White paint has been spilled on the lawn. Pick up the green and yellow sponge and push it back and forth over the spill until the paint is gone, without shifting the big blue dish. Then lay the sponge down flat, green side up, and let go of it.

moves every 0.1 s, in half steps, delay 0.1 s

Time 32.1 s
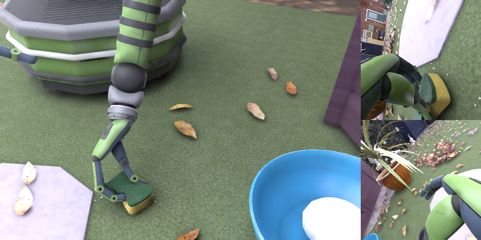C537 R423561363584541465458508410118t515472641i523610644m506610644e358449405 L470630362539580454577499564042t515492646i524435645m506436645e492499440

L525500521495500507500
L518508515492500509500
L505510507492500509500e529530517
L496506497492500509500e518526515
L484496487
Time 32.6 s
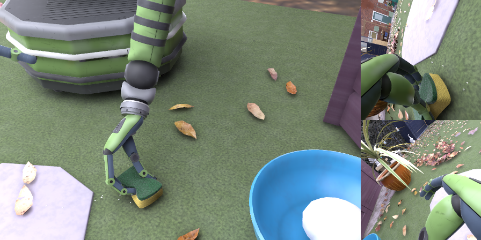C537 R423561363584541465458508410118t515472641i523610644m506610644e358449405 L474631365535580451576506564042t515492646i524435645m506436645e499501442

L473490479
L466484474500500498500
L465486471503500496500
L472498475505500493500
L479512482508500491500
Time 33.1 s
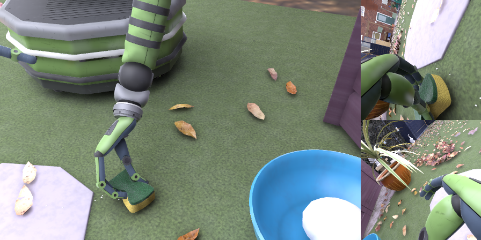C537 R423561363584541465458508410118t515472641i523610644m506610644e358449405 L468629360535580451576506564042t515493646i524435645m506436645e493501441

L491514494508500491500
L502506502506500491500
L512500512
L521496520
L528494525500500502500
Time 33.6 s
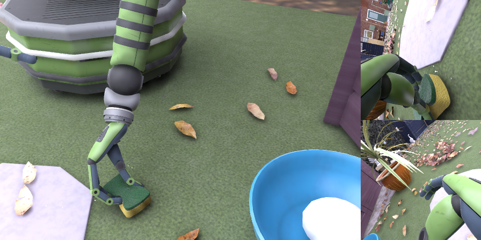C537 R423561363584541465458508410118t515472641i523610644m506610644e358449405 L468631360540579454577499564042t515493646i524435645m506436645e489501441

L532494528497500506500
L528498523495500507500
L521506518492500509500
L513506508
hold
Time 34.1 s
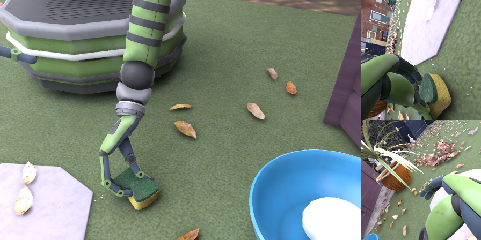C537 R423561363584541465458508410118t515472641i523610644m506610644e358449405 L473631364536580452577504564042t515492646i524435645m506436645e497500441

hold
hold
hold
hold
hold
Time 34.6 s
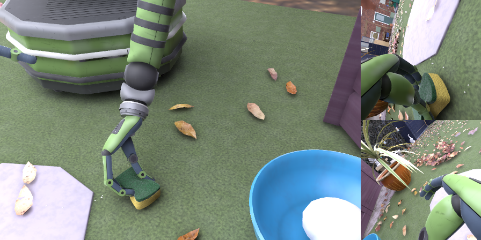C537 R423561363584541465458508410118t515472641i523610644m506610644e358449405 L473631364536580451577505564042t515492646i524435645m506436645e497501441

L507484505
L515466509
L540446517502500498500e544438480
L561440525e564428485
L583446535503500496500e578430494
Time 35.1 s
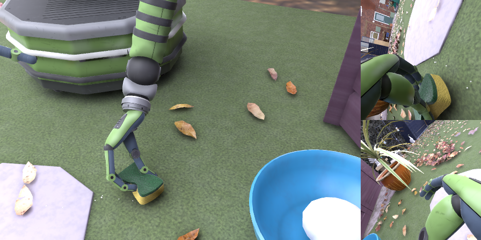C537 R423561363584541465458508410118t515472641i523610644m506610644e358449405 L477625366536580451577505564042t515492646i524435645m506436645e503492439

L592458541
L600472544503500496500
L602482545
L602492545503500496500
L600500544
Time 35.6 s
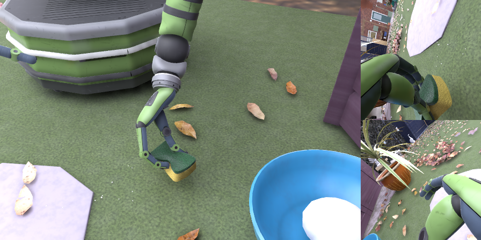C537 R423561363584541465458508410118t515472641i523610644m506610644e358449405 L497618375537580453577502564042t515492646i524435645m506436645e519483441

L586510540503500496500
L568516530
L542514518
L521508508
hold
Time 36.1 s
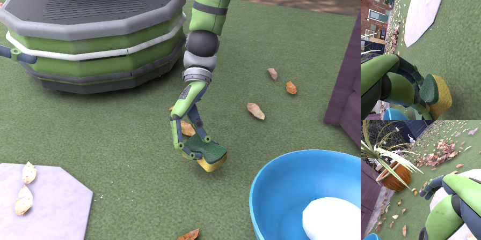C537 R423561363584541465458508410118t515472641i523610644m506610644e358449405 L512621382539580454577500564042t515492646i524435645m506436645e527483444

hold
hold
L498506500
L498516500
L500532500
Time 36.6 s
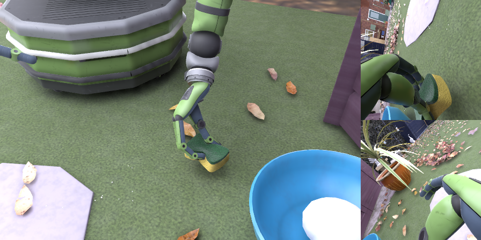C537 R423561363584541465458508410118t515472641i523610644m506610644e358449405 L512621382539580454577500564042t515492646i524435645m506436645e527485444

L500542502
L500540502
L500532502
L500520500
L500512500
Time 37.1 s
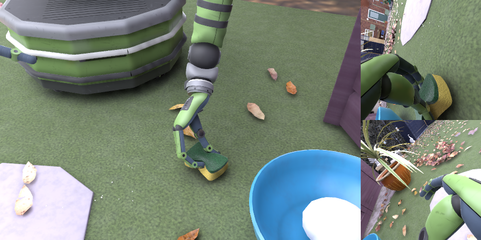C537 R423561363584541465458508410118t515472641i523610644m506610644e358449405 L512629382539580454577500564042t515492646i524435645m506436645e525493446

L500506500
hold
hold
hold
Li499504499
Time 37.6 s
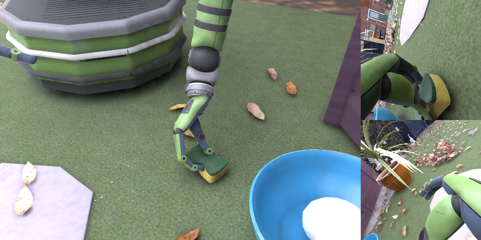C537 R423561363584541465458508410118t515472641i523610644m506610644e358449405 L512630382539580454577500564042t515492646i524435645m506436645e525493447

Lt500504502i500495500m500493500
Lt500517501i500477501m500481501
Lt501522498i499470500m500466499
Li499473498m500472498
Lt500514496i500486498m500483498
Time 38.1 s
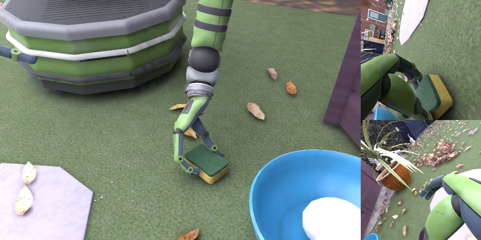C537 R423561363584541465458508410118t515472641i523610644m506610644e358449405 L512631382539580454577500564089t515512646i523408646m506408645e525494447

Lm500495499
hold
Lt500501499
Lt500499500
Lt500498500
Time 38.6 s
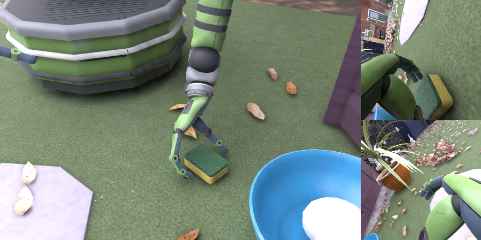C537 R423561363584541465458508410118t515472641i523610644m506610644e358449405 L512631382539580454577500564107t515521643i523399644m507399644e525494447

hold
hold
hold
hold
hold
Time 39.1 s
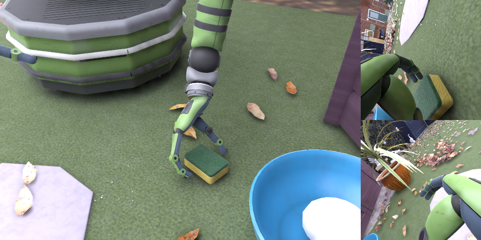C537 R423561363584541465458508410118t515472641i523610644m506610644e358449405 L512631382539580454577500564105t515519643i523399644m507399644e525494447

hold
hold
L500496500
L500488500
L498474500
